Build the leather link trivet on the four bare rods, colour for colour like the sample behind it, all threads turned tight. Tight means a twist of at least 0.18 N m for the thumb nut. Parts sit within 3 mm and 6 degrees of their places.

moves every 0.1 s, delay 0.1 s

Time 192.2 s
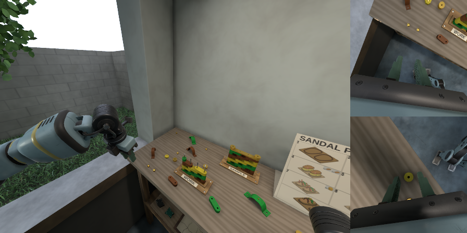C526 R594633258517592465410500456040e639551233 L452592340511597524591500459029e383559287

R501503499
hold
hold
hold
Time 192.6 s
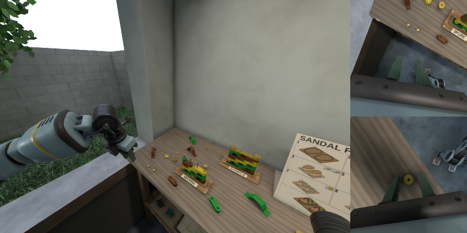C526 R594634258517592465410500456040e639552233 L452592340511597524591500459029e383559287

R500500499500500500460
hold
hold
hold
hold
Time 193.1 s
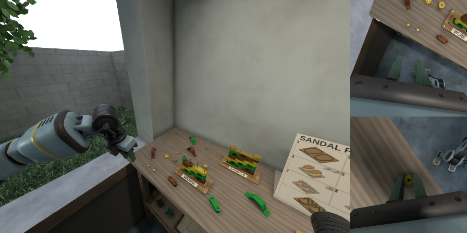C526 R594634258517592465410500456020e639552233 L452592340511597524591500459029e383559287

hold
R500495500
R500485501
R498475503500505500500
R495467507500513500500
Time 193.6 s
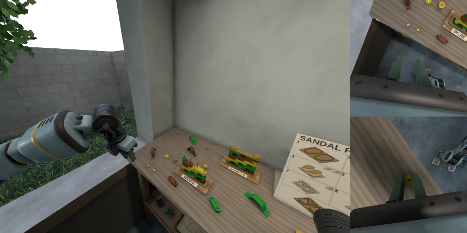C526 R594628258516592465409500458020e640550231 L452592340511597524591500459029e383559287

R490468514500523500500
R484476523500532501500
R480484528500538501500e496492512
R480489528500540501500e495493512
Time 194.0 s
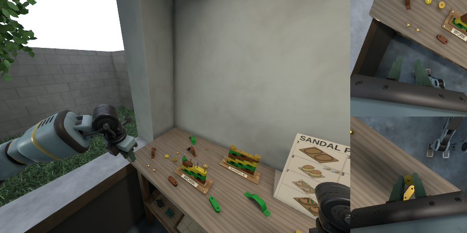C526 R589618265502592462400500494020e639547232 L452592340511597524591500459029e383559287

R481491526501540500500e497495507
R482492524501540500500e499498502
R482491524501540501500e500497499
R483492524501540501500
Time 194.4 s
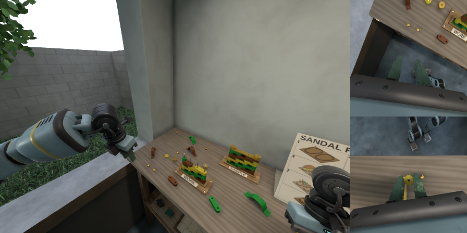C526 R579613278478593470418499558020e638545236 L452592340511597524591500459029e383559287

R484493523501540500500
R484493521501540500500
R484492521501540500500
R484492521501540500500e500494499
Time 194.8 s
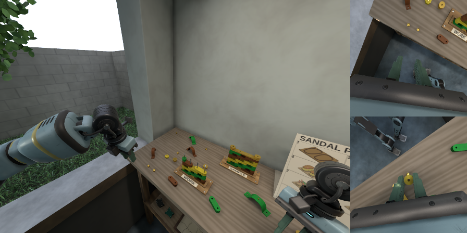C526 R572611287465593488465499594020e638545235 L452592340511597524591500459029e383559287

R485492521501540500500e498491502
R485492521501540500500
R485492520501539500500
R485493520500539500500
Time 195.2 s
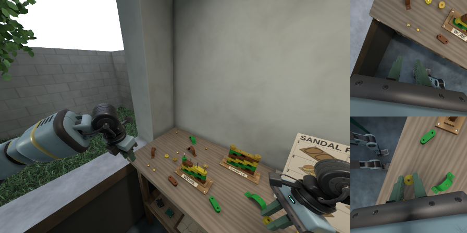C526 R566607295465593509517497599020e637541235 L452591340511597524591500459029e383559287

R485493520500538500500
R484492520500538499500e486483523
R484492520500538499500e483483527
R484492521500539500500e477483531
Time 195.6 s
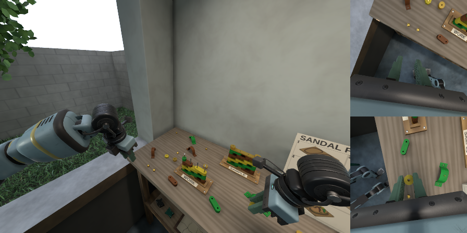C526 R558604305478594528572496569020e631535246 L452592340511597524591500459029e383559287

R484494521500539500500e474484533
R484493522499539500500e469485535
R483490525500540500500e464485536
R482492525499540499500e459486536
